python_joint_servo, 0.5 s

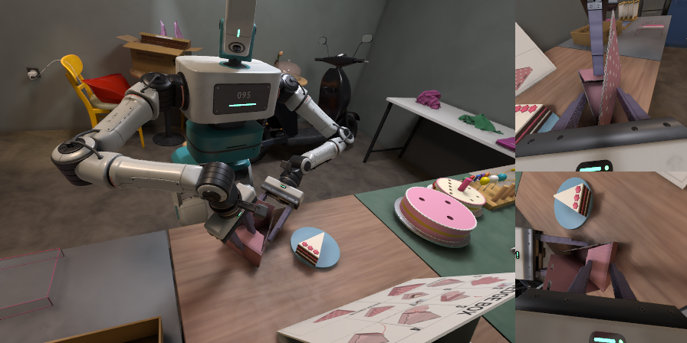R joints 71 46 -70 98 -83 83 26, 459 -131 61, -9 41 -91, 38 -83 -41, 43. L joints 52 40 -82 119 -144 32 25, 431 -66 31, 38 -78 -50, -90 -44 0, 75. Torso joints 282. Base. Camera 822 -403 581, -67 50 -55, 52 84 14
right.servo_j([1.236, 0.794, -1.214, 1.703, -1.441, 1.444, 0.446])
right.gripper.move(0.043)
left.servo_j([0.911, 0.691, -1.423, 2.075, -2.522, 0.562, 0.438])
left.gripper.move(0.075)
torso.move(0.282)
base.move(0.000, 0.000, 0.000)

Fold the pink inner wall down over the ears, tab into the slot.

right.servo_j([1.301, 0.718, -1.285, 1.732, -1.556, 1.517, 0.576])
right.gripper.move(0.042)
left.servo_j([0.913, 0.685, -1.423, 2.069, -2.521, 0.561, 0.437])
left.gripper.move(0.074)
